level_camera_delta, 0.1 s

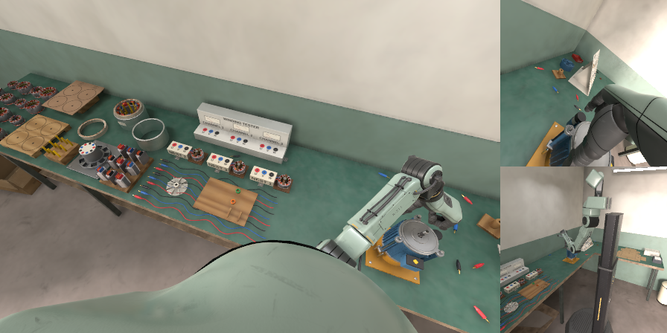R 585 707 298, 6 100 -2, 93 -7 -36, 73, tips 20 -8 149, 19 116 151, 8 52 90, -13 48 80. Base. Head 19 54. Camera 923, 0 81 58, 100 0 0

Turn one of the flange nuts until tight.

R500500500500499500509t500497499i500507498m499500500r500500500 B500500500 E499500
